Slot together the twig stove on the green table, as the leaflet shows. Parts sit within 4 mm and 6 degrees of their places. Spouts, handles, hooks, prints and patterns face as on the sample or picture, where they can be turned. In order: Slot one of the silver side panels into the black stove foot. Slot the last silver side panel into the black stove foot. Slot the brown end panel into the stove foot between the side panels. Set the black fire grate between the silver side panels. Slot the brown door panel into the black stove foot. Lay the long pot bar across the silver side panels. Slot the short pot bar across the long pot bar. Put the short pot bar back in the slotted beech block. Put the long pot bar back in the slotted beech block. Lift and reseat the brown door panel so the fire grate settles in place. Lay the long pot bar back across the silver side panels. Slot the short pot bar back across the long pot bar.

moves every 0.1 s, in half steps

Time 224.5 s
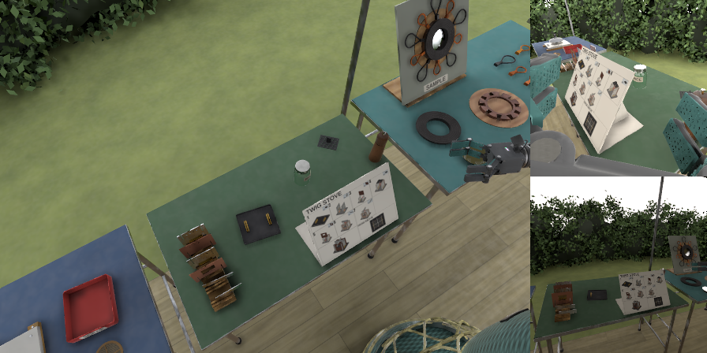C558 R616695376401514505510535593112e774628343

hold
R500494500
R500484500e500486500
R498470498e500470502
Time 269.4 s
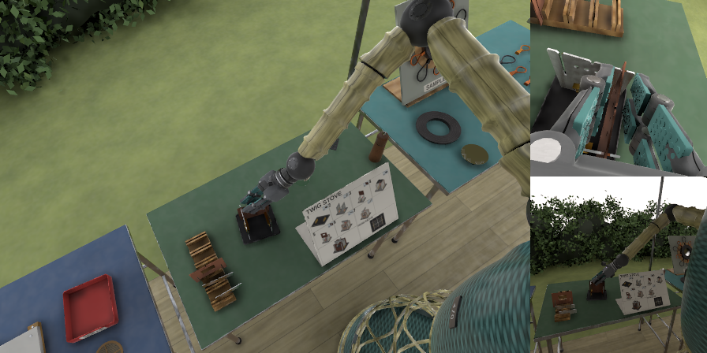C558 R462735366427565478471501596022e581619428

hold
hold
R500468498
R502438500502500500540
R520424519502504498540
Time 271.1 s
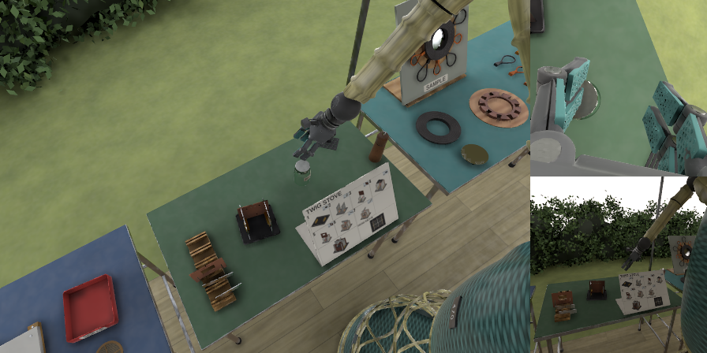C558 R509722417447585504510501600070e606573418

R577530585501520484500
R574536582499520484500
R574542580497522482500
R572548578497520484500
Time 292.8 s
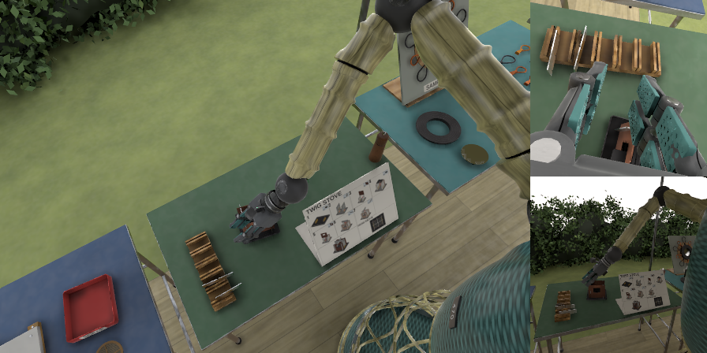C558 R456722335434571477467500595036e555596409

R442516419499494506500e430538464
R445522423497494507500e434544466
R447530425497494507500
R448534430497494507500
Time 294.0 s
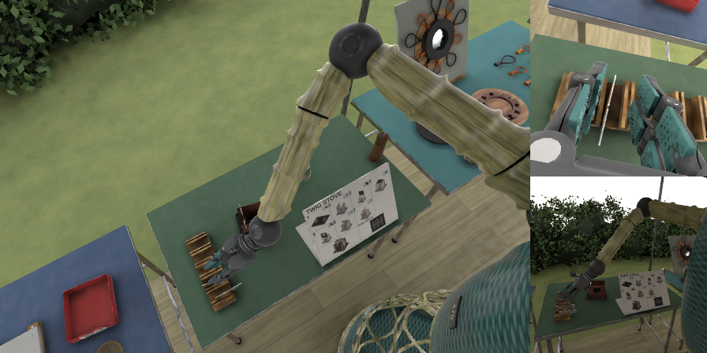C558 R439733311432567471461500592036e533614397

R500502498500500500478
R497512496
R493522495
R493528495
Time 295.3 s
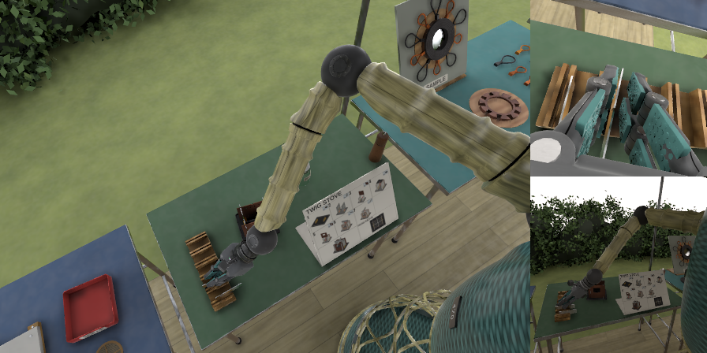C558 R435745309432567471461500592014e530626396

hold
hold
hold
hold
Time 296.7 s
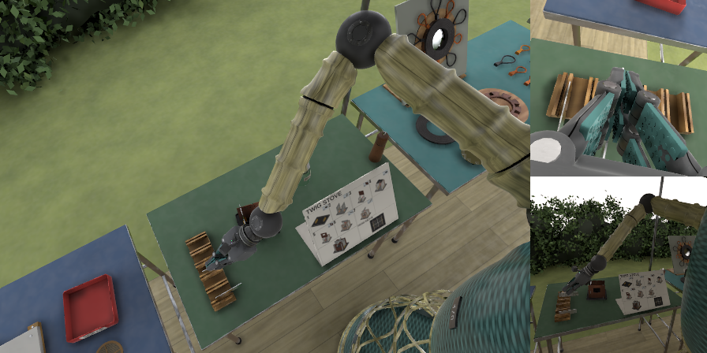C558 R440726317431567473463500593001e539607400

R554464590500506498500e584464555
R554478592500506498500e588478559
R555484595500506500500e587482553
R557488597500506500500
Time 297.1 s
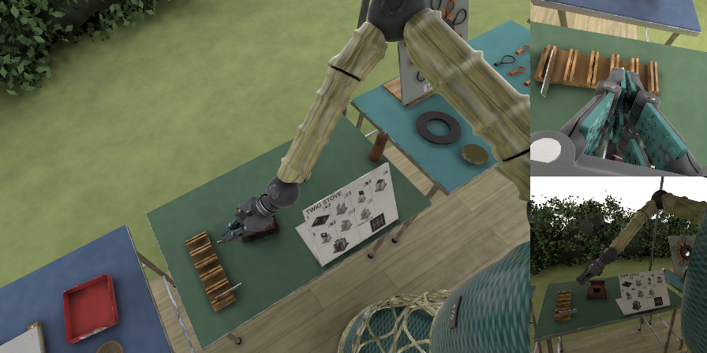C558 R452720337430567475467500594001e557601413

R559492595500506500500
R554496592500506500500
R548506581
R530520551
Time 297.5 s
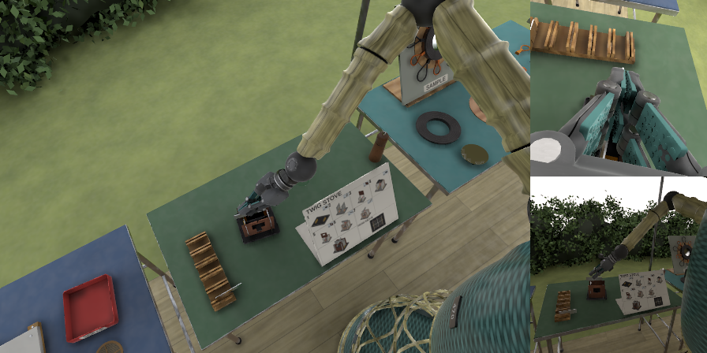C558 R463719356429567478470501596001e577601422

R512528520
R501522504502502500500
R500508498
hold
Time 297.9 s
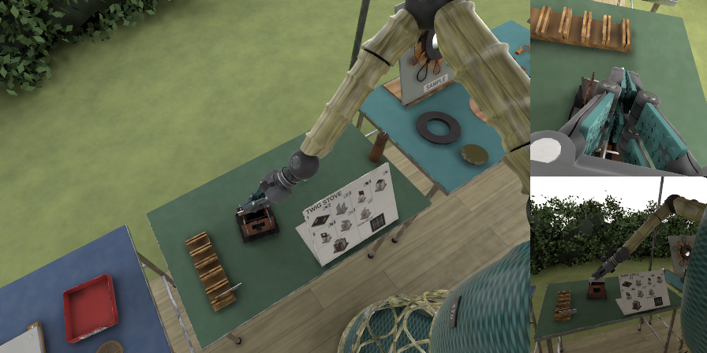C558 R465723359429567479471500596001e578605424

hold
hold
R500504498
R500508498498500500500
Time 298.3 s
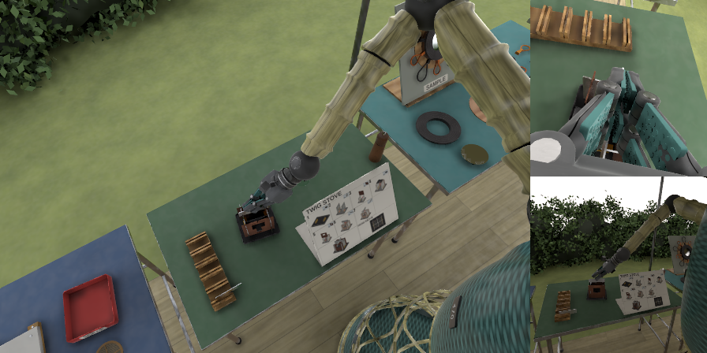C558 R465724358429567479471500596001e578605424

R500510500
R500510500
R500512500
R500512500
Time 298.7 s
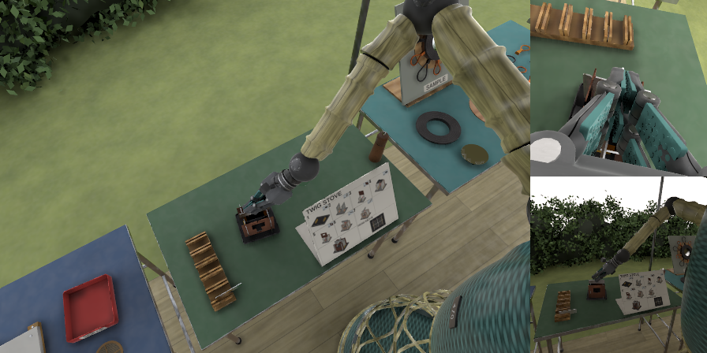C558 R465726358429567478471501596001e578608425

R500510500
R500508500
hold
hold
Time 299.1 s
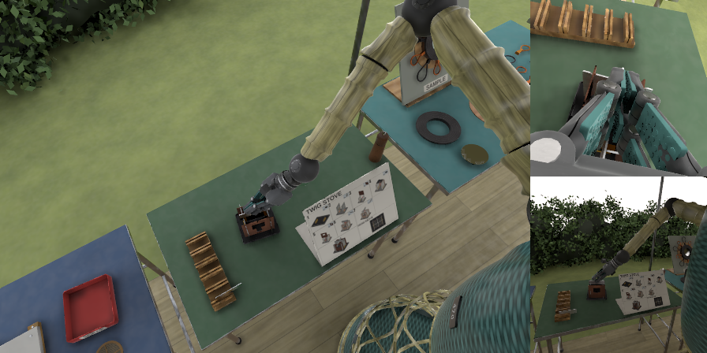C558 R465728358429567478471501596001e578610425

R500502498500500500516
hold
hold
hold
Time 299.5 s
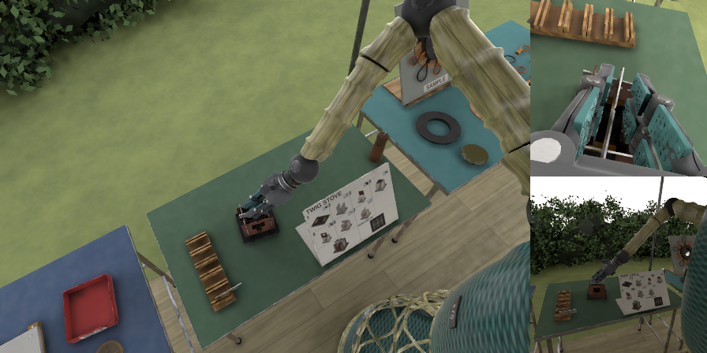C558 R465728358429567478471501596022e578610425

hold
hold
R500472500500500500540
R499446494500500500540e499440484
R489446463500496500540e475440474
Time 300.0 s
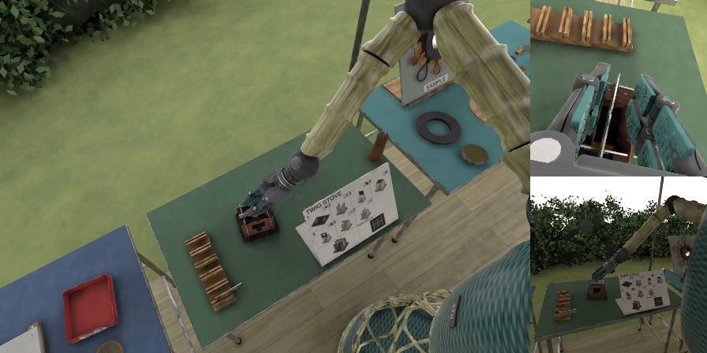C558 R465723358429567478471501596041e579604424

R480468426502492498530e449466469
R473496410502490498500e433490468
R474516405500490500500e422510464
R474526403500488500500e420524464
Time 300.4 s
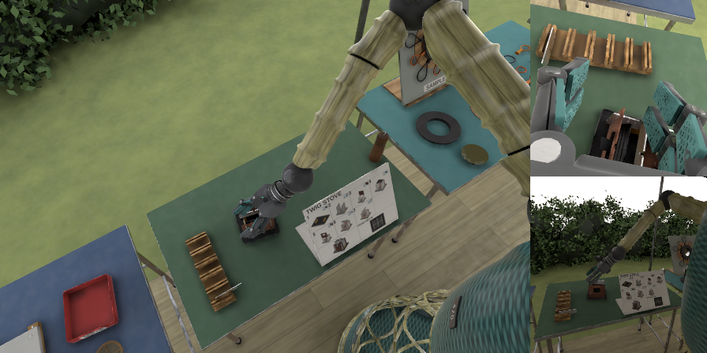C558 R460720341431567474465501594070e565601417

R473530401500488500500e420530462
R474532405500488500500e424532462
R476534405500488500500e425534459
R476534407500488500500e426536455
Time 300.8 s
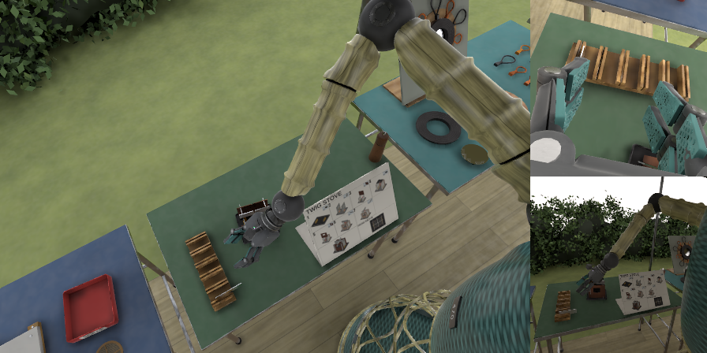C558 R455727321434568468457501590070e548607408

R475530409500490500500e430534452
R480526424500492500500
R485518444
R494508471
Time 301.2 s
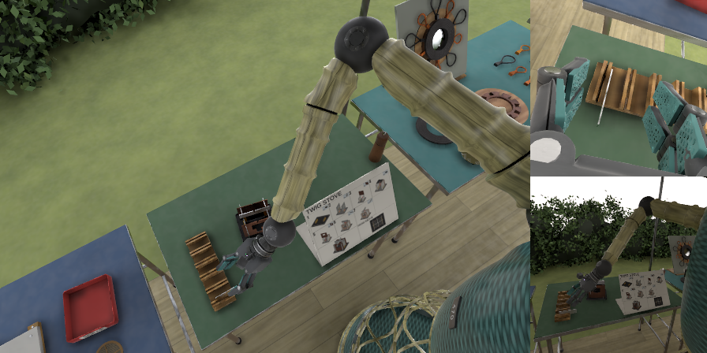C558 R450733304436568465452500588070e536613399

R500502490
hold
hold
R498522498500500500460
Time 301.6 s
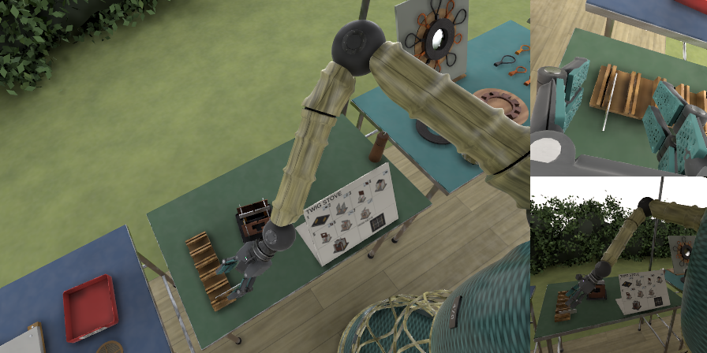C558 R450733303436568464452500588070e535613399

R497544496500498500460
R497548496500498500460
R495538497500500500461
R497528496
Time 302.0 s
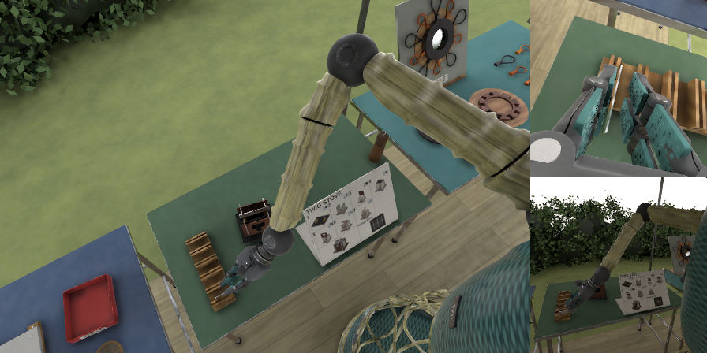C558 R449742302436568464451501587018e533622399

R498522498
hold
R502504500
hold
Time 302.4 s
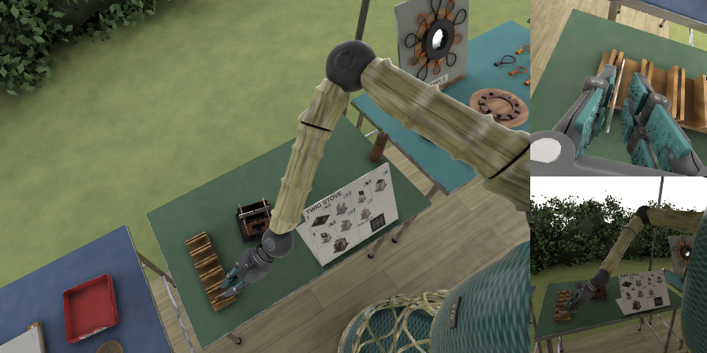C558 R449745302436568464451501587018e533625399

R500500498500500500482
hold
hold
hold
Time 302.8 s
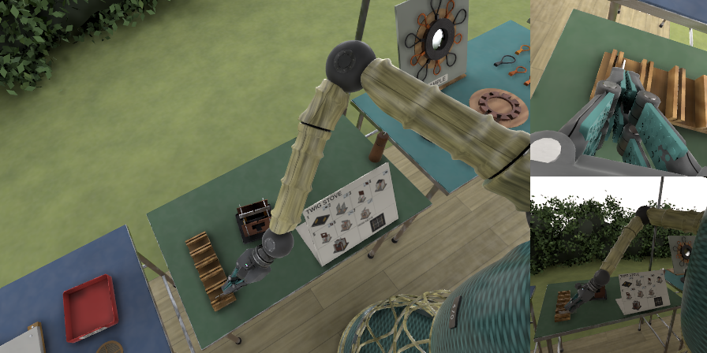C558 R449745302436568464451501587001e533625399

hold
hold
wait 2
R500480500
R502460500
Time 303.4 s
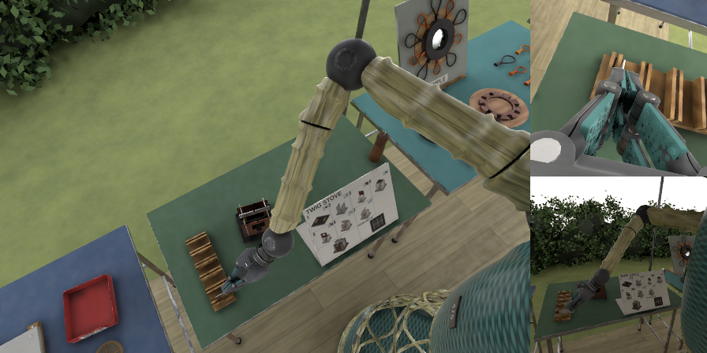C558 R449743302436568464451501587000e533624399

R503436506
R505422515500502500500e518414499
R510424533500508500500e527416505
R515438546500518500500e535438514
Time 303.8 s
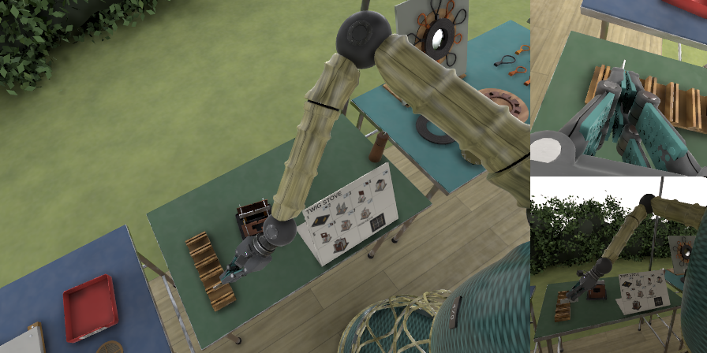C558 R451727307434568467455500589000e537609399

R513458546500528500500e529464515
R511476537500536500500e513484506
R508486531502538500500e502492500
R510488531502538500500
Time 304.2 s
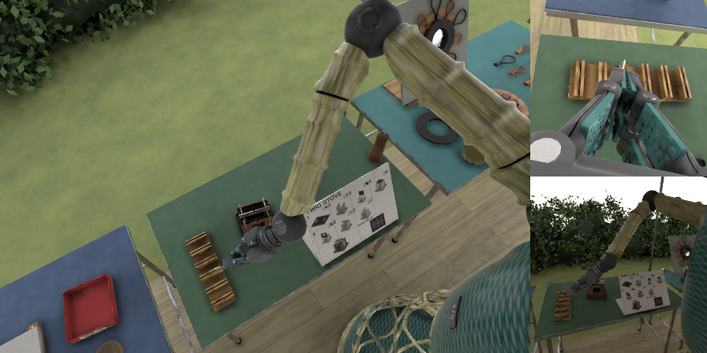C558 R453722315428568484479500598000e541604402

R510486533500540500500
R510488533500540500500
R510490533500540500500
R510492531502538500500
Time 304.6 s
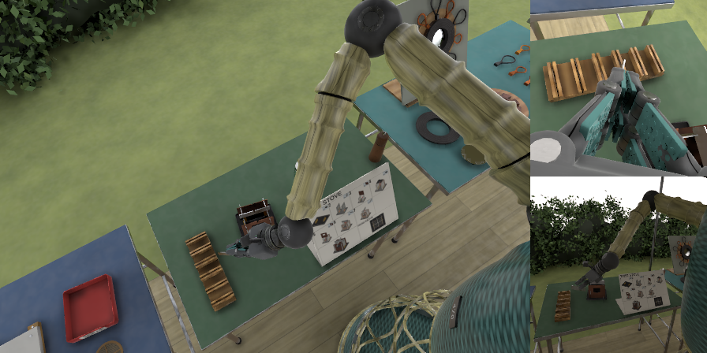C558 R455720323427568505508501600000e541604402

R510492533502538500500
R510492533500540500500e485498485
R510492533500540500500e485500485
R510492533502540500500
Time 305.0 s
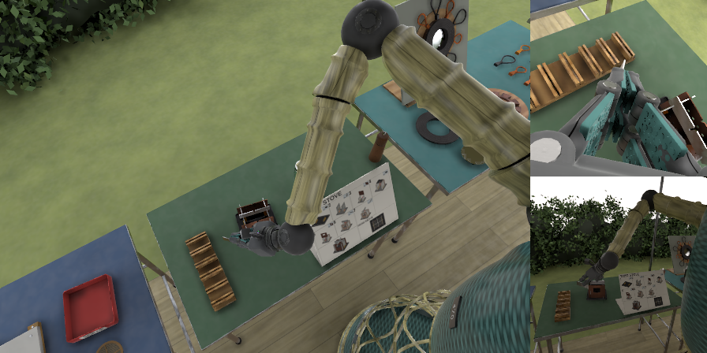C558 R458718330431568525535500594000e539603400

R510492533502538500500
R510494533500538500500
R512494532500540500500
R513494534502540500500
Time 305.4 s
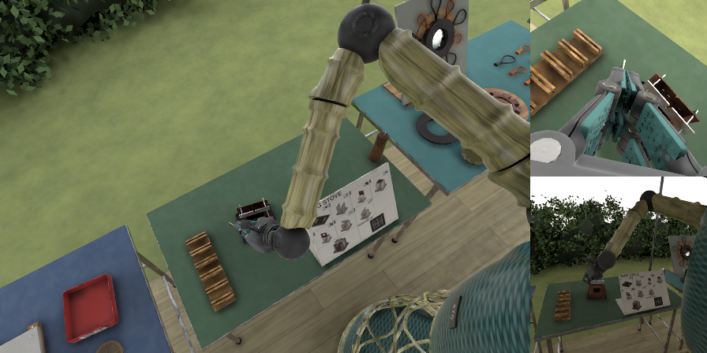C558 R460716337441568544560500580000e537604398

R512494532502538500500
R512494532500538500500
R513496534500540500500
R513496534502540500500
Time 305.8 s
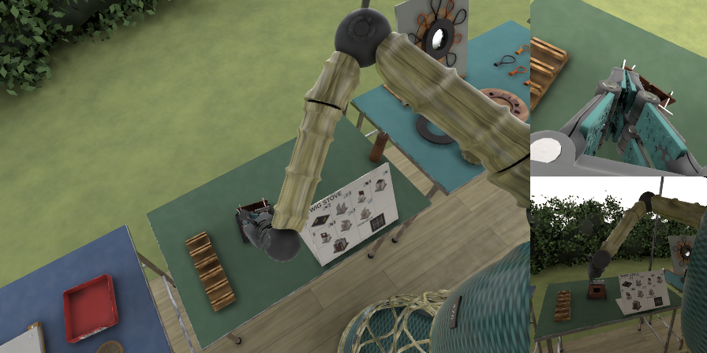C558 R463715345456568559580500559000e535606397

R512496532502538500500
R512496532502538500500
R516500540500538500500
R516504542500534500500
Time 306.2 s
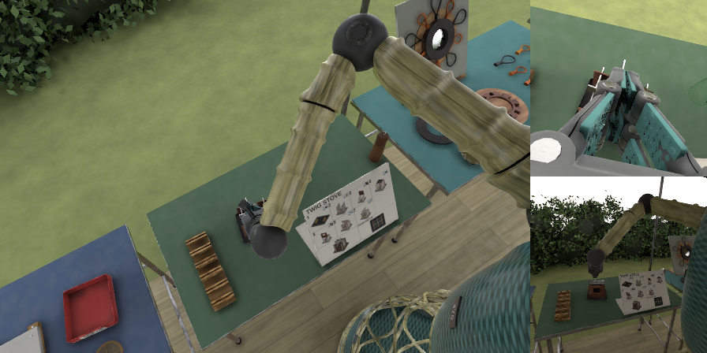C558 R466715353474568569594500535000e535609397

R510518531500520500500
R505528513
R501520504
R500506500
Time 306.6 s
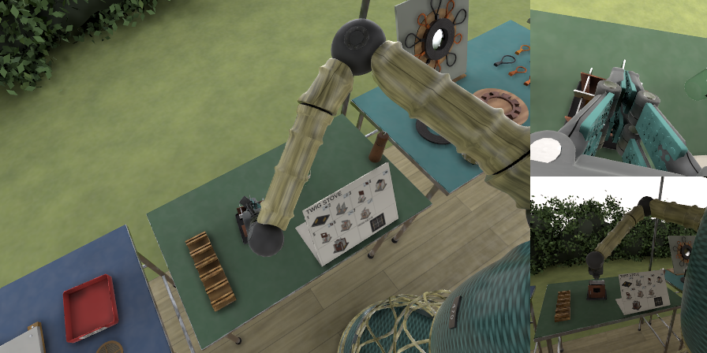C558 R467719356478568570596500530000e535612398

hold
hold
R500502498
R500506498502502502500
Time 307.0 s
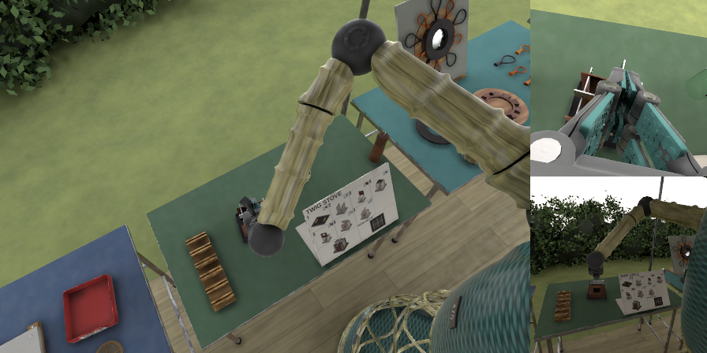C558 R467720356478568570596500529000e535613398

R502510498
R502512500500500500500
R500512500
R500510500
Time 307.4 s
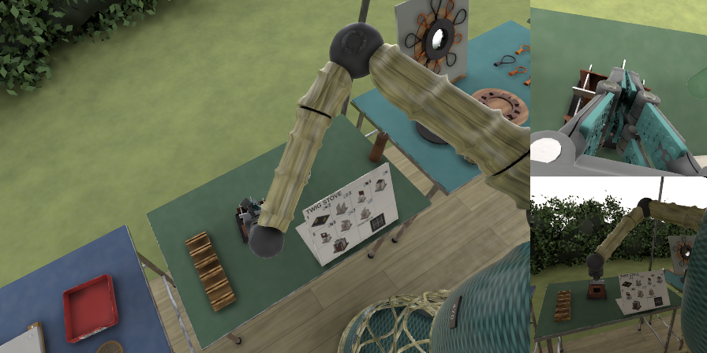C558 R467722356478568570596500529000e534614398

R500510498
R500512498
R502512500
R502510500
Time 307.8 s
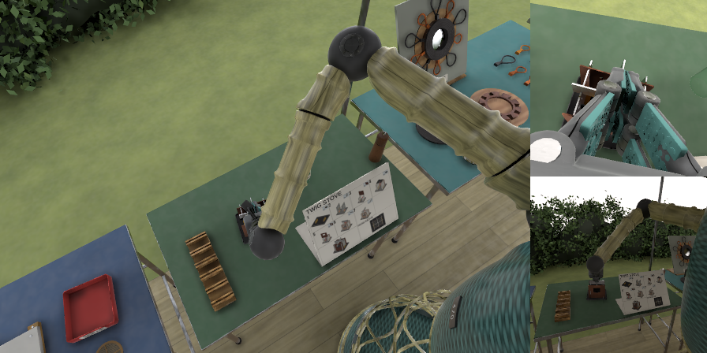C558 R467725356478568570596500529000e533616398

R500510500
R500510498
R500510498
R500510500
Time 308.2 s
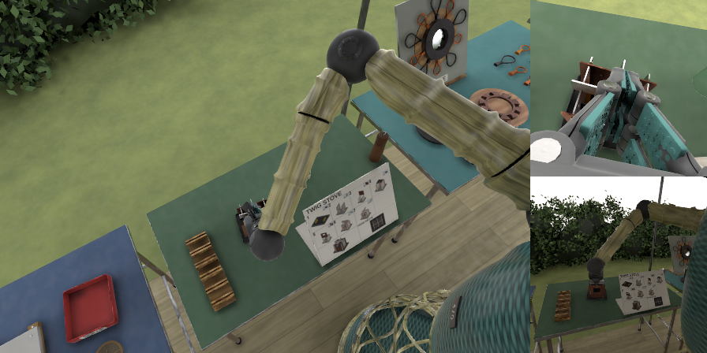C558 R467727356478568571596500529000e532617397

R500508500
hold
hold
R500502500500500500516
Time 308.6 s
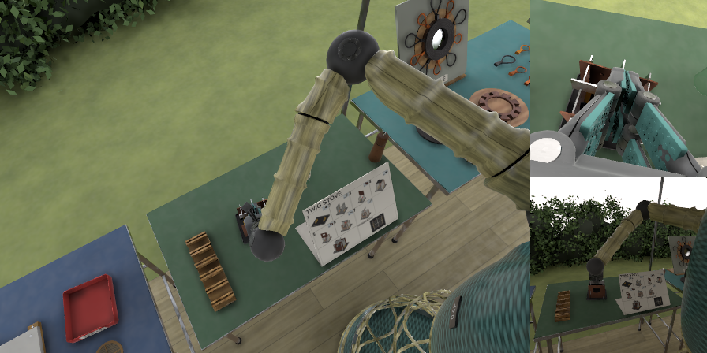C558 R467728356478568570596500529001e532618397

hold
hold
hold
hold
hold
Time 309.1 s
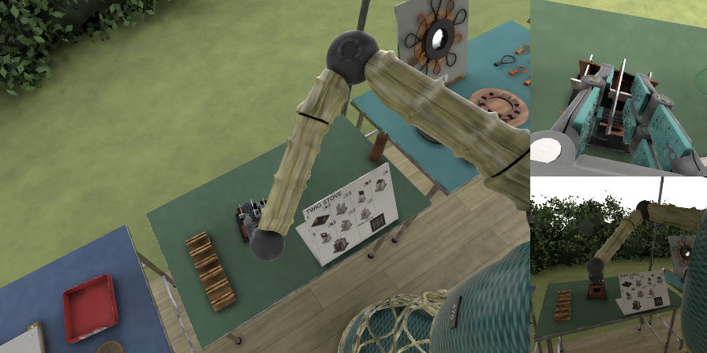C558 R467728356478568570596500529022e532618397

R500470498500500500540
R501438496500500500540
R502410491500500500540
R506404487500500500525
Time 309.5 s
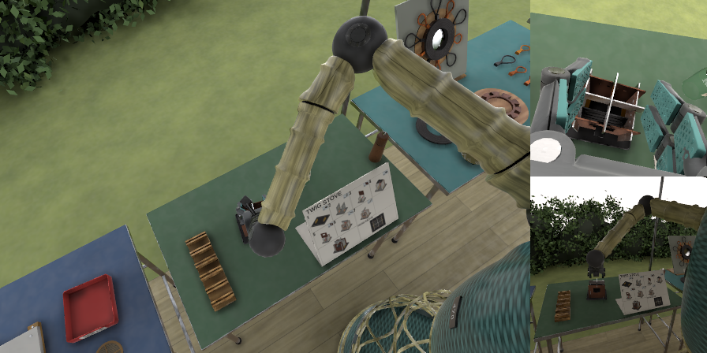C558 R467714355478568570596501529070e535611398

R503414485
R505438485
R502466489
hold
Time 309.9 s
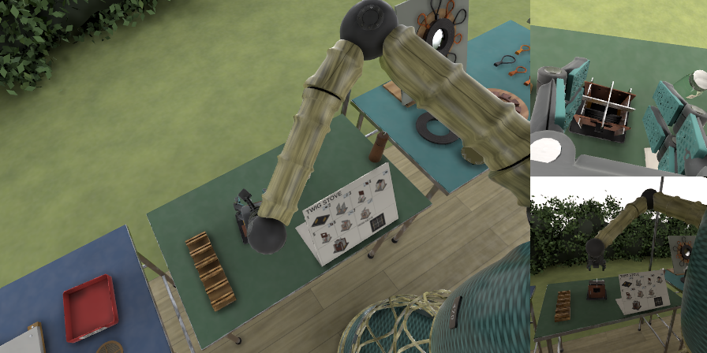C558 R468703352478568570596501529070e538602398

hold
hold
R498526502500500500460
R497554507500500500460
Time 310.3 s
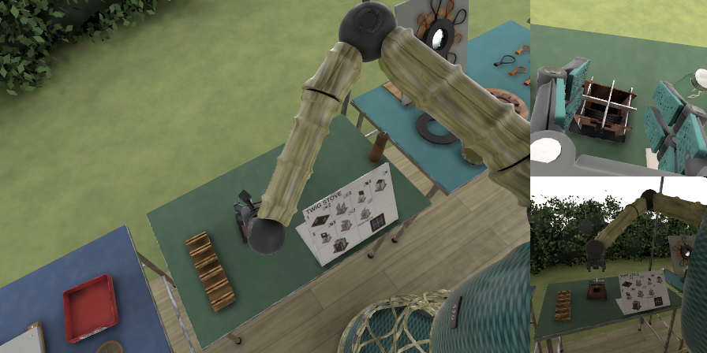C558 R468706352478568570596501529067e537603398

R496580511500500500460
R494586513500500500460
R498574511500500500484
R499554506
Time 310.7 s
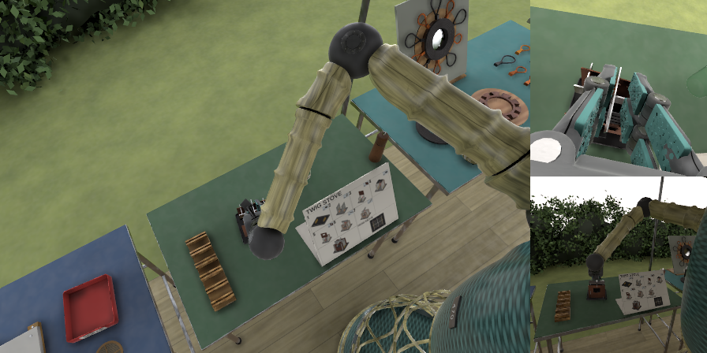C558 R467723355479568570596500529018e533614397

R499534504
R498524502
R498512500
R500504500
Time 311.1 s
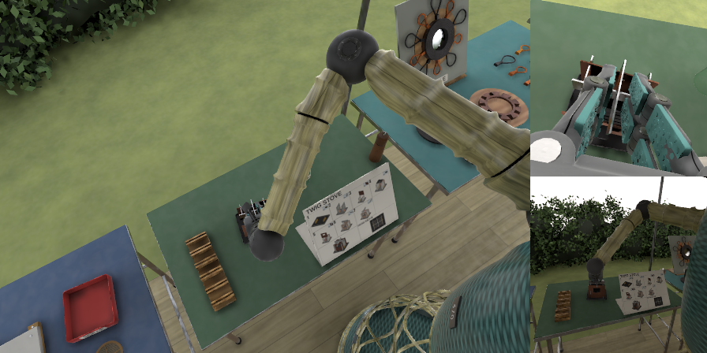C558 R467727356478568570596500529018e532618397

hold
R500498500500500500482
hold
hold
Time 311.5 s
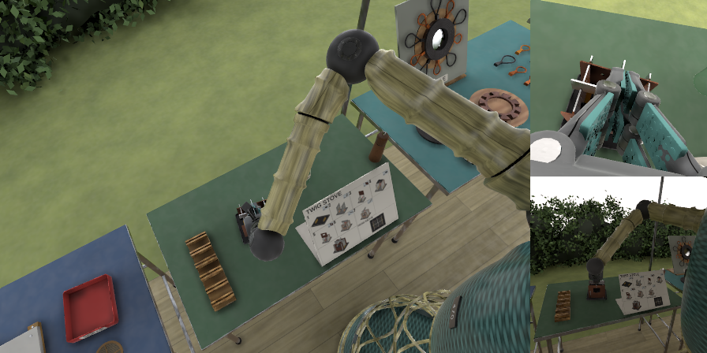C558 R467727356479568570596500529001e532617397

hold
hold
hold
R500494498
R500486498
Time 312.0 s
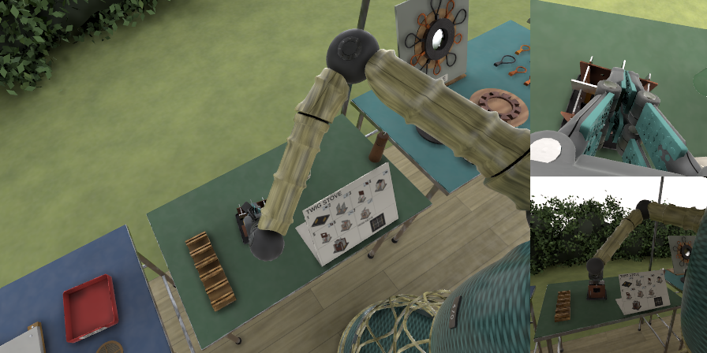C558 R467727356479568570596500529000e532617397

R500482498
R500482500
R500480500
R500476500
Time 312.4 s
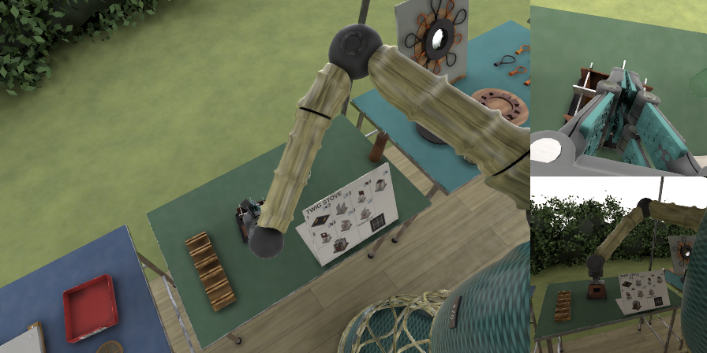C558 R467722356478568570596500529000e533615398

R502474498
R502476498
R500484500
hold
